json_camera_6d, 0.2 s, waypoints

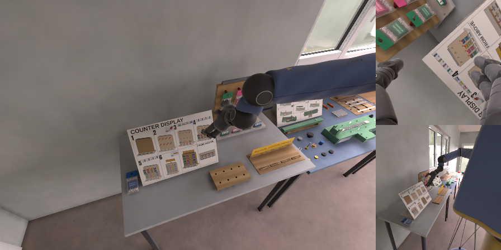R 124 -29 779, -17 -2 98, -51 86 -8, 131, tips 0 -77 176, 15 76 178, -15 76 178. Base. Camera 1596, 0 -71 -70
{"arm": {"position": [0.124, -0.029, 0.779], "rotation": [0.842, 0.515, 0.158, -0.510, 0.857, -0.077], "gripper": 0.131, "thumb": [0.000, -0.077, 0.176], "index": [0.015, 0.076, 0.178], "middle": [-0.015, 0.076, 0.178]}, "base": [0.000, 0.000, 0.000]}

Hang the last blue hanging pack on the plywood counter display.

{"arm": {"position": [0.089, -0.011, 0.763], "rotation": [0.894, 0.439, 0.092, -0.427, 0.896, -0.122], "gripper": 0.131, "thumb": [0.000, -0.078, 0.177], "index": [0.015, 0.077, 0.178], "middle": [-0.015, 0.076, 0.178]}, "base": [0.000, 0.000, 0.000]}
